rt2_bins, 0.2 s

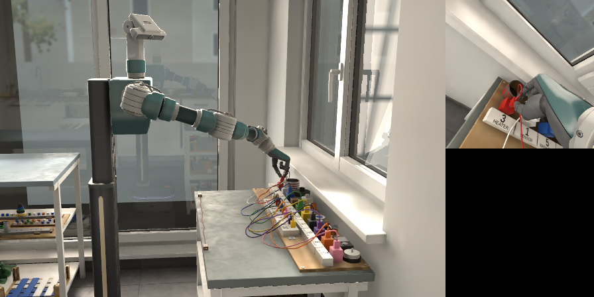R 694 119 889, 6 -1 -100, 100 -1 6, 0, tips 16 42 122, 15 63 125, 7 45 62, -10 43 56, -22 41 51. Base. Camera 183 -1891 1434, 11 97 -20, 99 -12 1

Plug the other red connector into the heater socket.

0 127 128 130 128 128 128 255 129 134 125 130 121 125 128 128 128 128 128 128 128 128 128 128 128 128
